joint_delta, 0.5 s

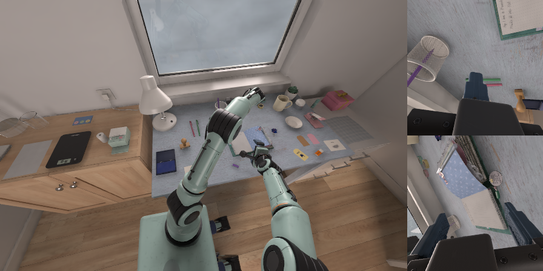R joints -55 52 -5 82 12 8 54, 314 373 93, 27 71 -65, -23 -60 -76, 94. L joints 19 20 -23 71 -29 75 -62, 234 595 128, -34 31 -88, -50 -86 -11, 0. Torso joints 201. Camera -27 72 723, 12 58 -81, 98 -20 0

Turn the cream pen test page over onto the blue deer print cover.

L489450509630628451702500
